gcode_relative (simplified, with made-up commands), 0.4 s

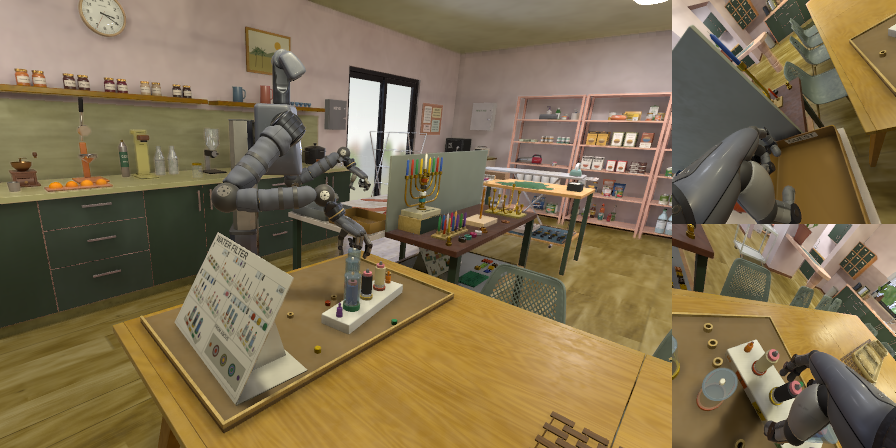R 290 -420 941, 0 0 -100, 95 -31 0, 65, tips 15 7 124, 24 87 125, 6 87 126, -10 40 66, -22 39 59. L 460 320 1018, 0 0 -100, -86 51 0, 28, tips 16 -17 107, 16 -77 108, 6 -44 74, -10 -41 66, -21 -39 59. Base. Camera 55 -1550 1361, 14 95 -27, 99 -14 3

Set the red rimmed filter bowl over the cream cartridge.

T1 G91 G1 X9.4 Y54.2 Z-8.4 A0.0 B-0.1 C15.0 S65.4
T2 G91 G1 X0.0 Y0.0 Z0.0 A0.0 B0.0 C0.0 S28.1
